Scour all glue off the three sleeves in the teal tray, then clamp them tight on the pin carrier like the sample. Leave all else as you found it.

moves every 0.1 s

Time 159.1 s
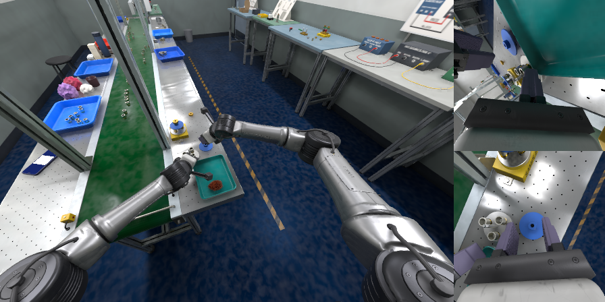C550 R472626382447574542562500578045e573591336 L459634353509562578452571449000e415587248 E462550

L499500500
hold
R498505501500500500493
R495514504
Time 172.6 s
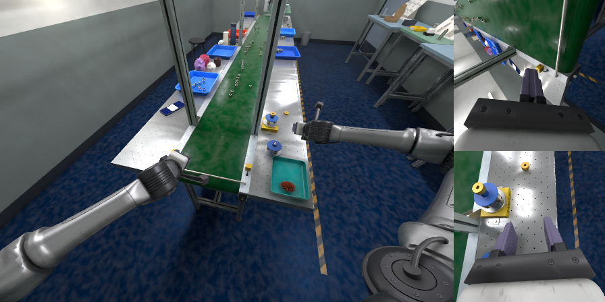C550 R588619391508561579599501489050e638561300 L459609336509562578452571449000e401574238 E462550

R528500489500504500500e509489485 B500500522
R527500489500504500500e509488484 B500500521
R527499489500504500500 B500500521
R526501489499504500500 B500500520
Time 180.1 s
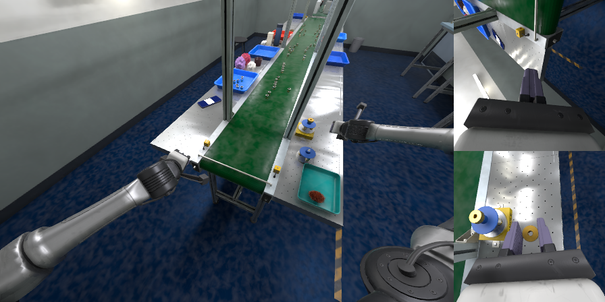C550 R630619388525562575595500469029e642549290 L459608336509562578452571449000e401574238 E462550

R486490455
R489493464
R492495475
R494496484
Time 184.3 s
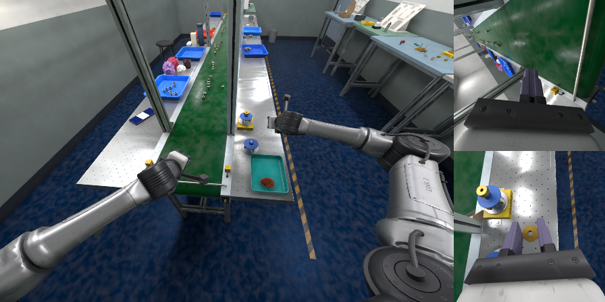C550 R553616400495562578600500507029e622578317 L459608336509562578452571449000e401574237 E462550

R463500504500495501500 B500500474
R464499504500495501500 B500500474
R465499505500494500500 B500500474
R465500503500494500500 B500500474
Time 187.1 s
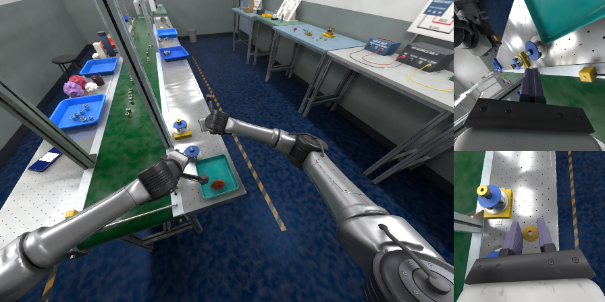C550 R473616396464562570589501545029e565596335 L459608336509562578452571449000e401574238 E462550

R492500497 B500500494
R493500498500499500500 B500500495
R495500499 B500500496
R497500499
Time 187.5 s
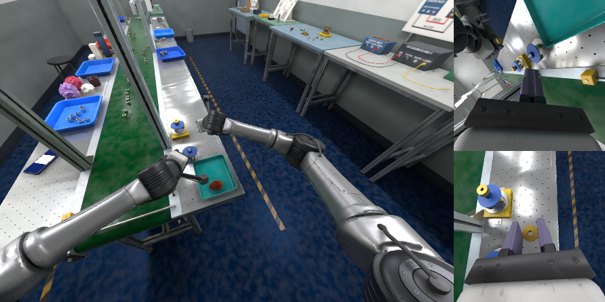C550 R470616395463562569589500546029e563596335 L459608336509562578452571449000e401574238 E462550

B500500499
R499500500
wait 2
R500500499500499500500
R498500494500494500500
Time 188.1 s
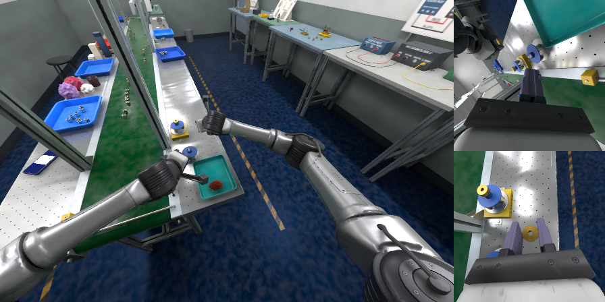C550 R470616395463562569588500547029e563596335 L459608336509562578452571449000e401574238 E462550

R496501489500488500500
R493502482500481500500
R491503476500475500500
R490503471500470500500
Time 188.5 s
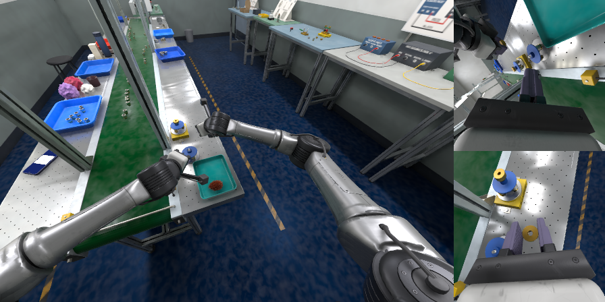C550 R467617388447562558574500568029e568596335 L459608336509562578452571449000e401574238 E462550

R489503468500468500500
R489504467500468501500
R490505469500471501500
R491507473500480500500
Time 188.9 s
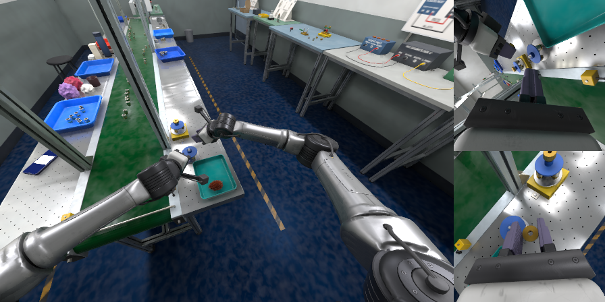C550 R463619375427562529538500593029e573595335 L459608336509562578452571449000e401574238 E462550

R493508479500489500500
R496506487
hold
hold
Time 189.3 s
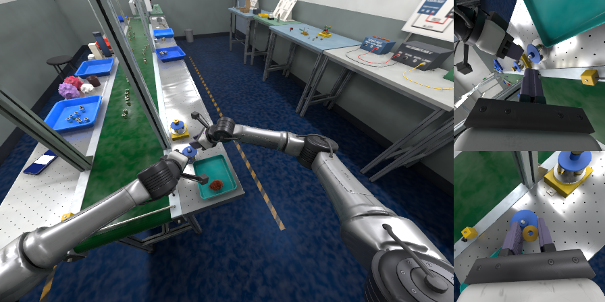C550 R461621369424562522528500596029e574596334 L459608336509562578452571449000e401574238 E462550

hold
hold
R497500499500497500500 L496510502501495496500
R494500498500493500500 L491520505502489490500
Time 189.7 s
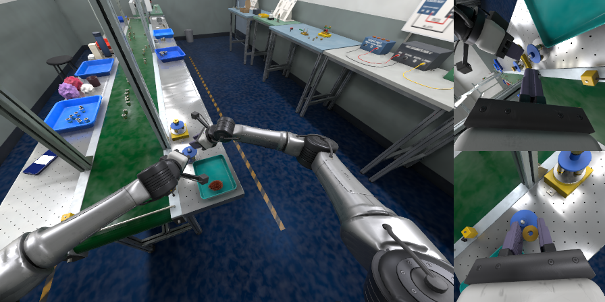C550 R460621369424562521527500596029e573596334 L458610336508561579455573448000e401575238 E462550

R490500497500489500500 L485532509503482485500
R488500496500486500500 L482539512503478482500
R487501496500484500500 L483543517503478482500
R487501496500484500500 L487540522503482485500
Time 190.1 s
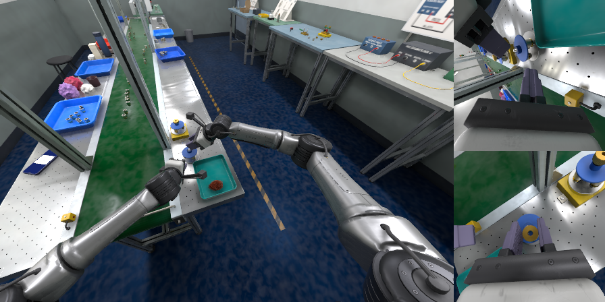C550 R456621367422562506508500600029e568596335 L452625341499557582489581443000e405594237 E462550

R489501496500486500500 L494532527502489490500
R491502497500489500500 L499523528502495496500
R495504498500493500500 L502516525501498499500
R497506499500496500500 L503512520
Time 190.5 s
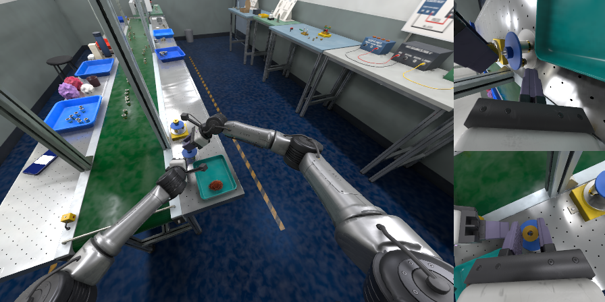C550 R452622366422562493492500600029e562598334 L450636352496556583503583444000e414602242 E462550

R499507499 L502507511
R500506500 L501502504
R500504500
hold
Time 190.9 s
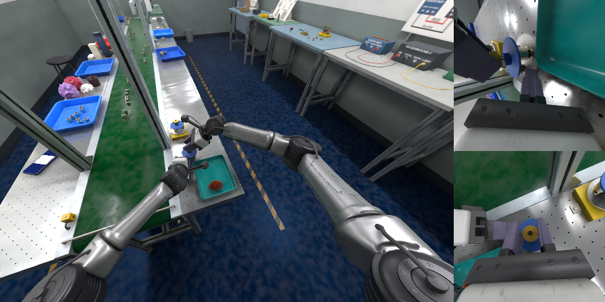C550 R452625366422562492490500600029e562599334 L451638355496556583503583444000e417602244 E462550

hold
R499501500500503500500e502497501
R499501500500506500500e504495502
R500501501500509500500
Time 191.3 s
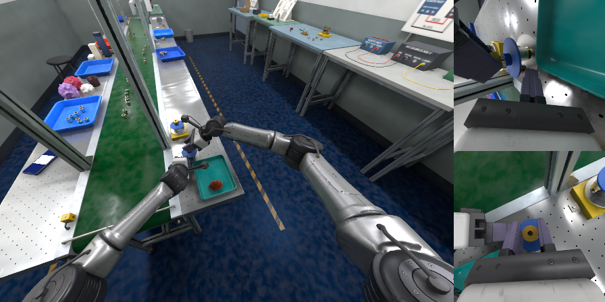C550 R452624366421562497496500600029e562597334 L451637355496556583503583444000e417602244 E462550

R500501501500512500500
R500502501500515500500
R500502501500516499500
R500502501500517499500
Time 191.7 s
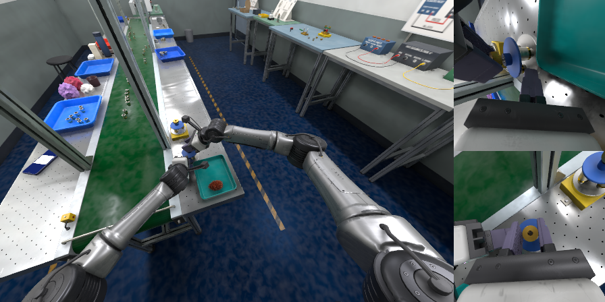C550 R452624366423562513517500598029e565596335 L451637355496556583503583444000e417602244 E462550

R500502501500516500500
R500501501500514500500
R500501501500511500500
R500501500500508500500
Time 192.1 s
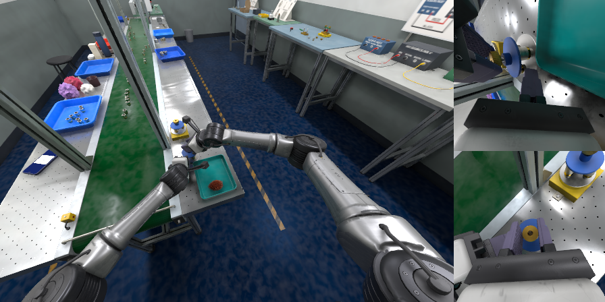C550 R452624367427562528535500594029e565596335 L451637355496556583503583444000e417602244 E462550

R500501500500505500510
R500501500500502500509
hold
hold
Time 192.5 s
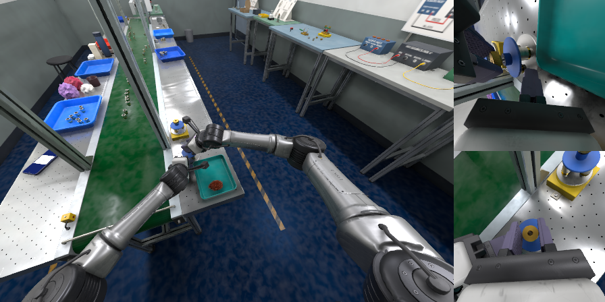C550 R452625367427562530538500592035e565597335 L451637355496556583503583444000e417602244 E462550

hold
hold
R500500500499500498500
R501502500494500485500
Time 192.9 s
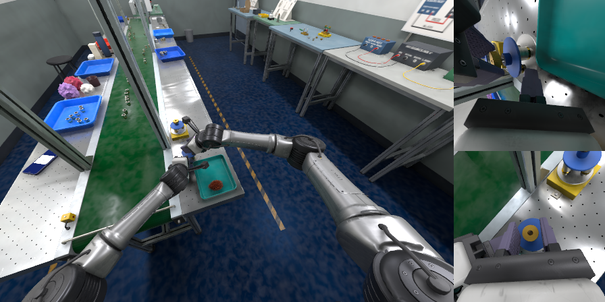C550 R452625367430565529538500592038e565597335 L451637355496556583503583444000e417602244 E462550

R501503500488500472500
R501503500484500463500
R502504499483500459500
R504504497484500459500
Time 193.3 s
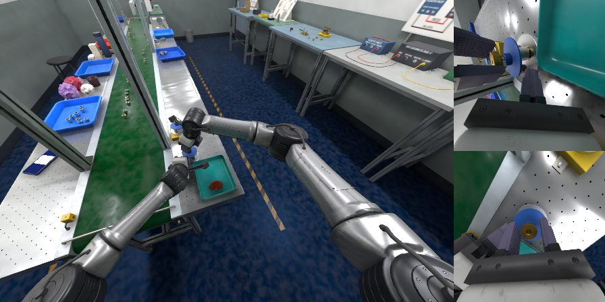C550 R453627367473596510538501592038e546586336 L451637355496556583503583444000e417602244 E462550

R504503496486496463500
R503502497493477476500
R501500499498457491500
R502500501500446498500
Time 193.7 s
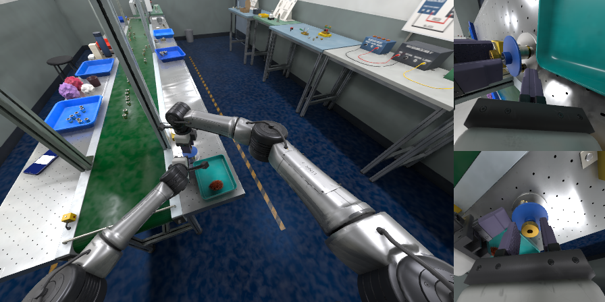C550 R454627366500600499498501600038e528580332 L451637355496556583503583444000e417602244 E462550

R502500500501444500500
R500500500501443500500
R499500500500443500500
R499500500500443500500
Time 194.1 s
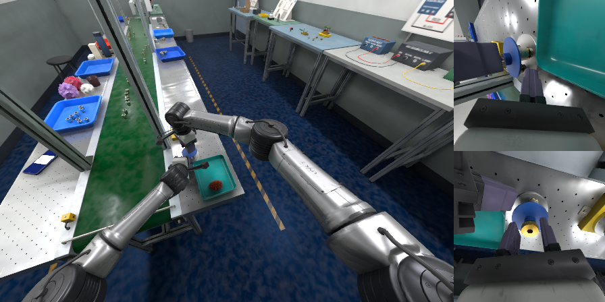C550 R454628366500600500425500566038e528579332 L451637355496556583503583444000e417602244 E462550

R500500500500443500500
R501500500500443500500
R500500500500443500500
R500500500500443500500
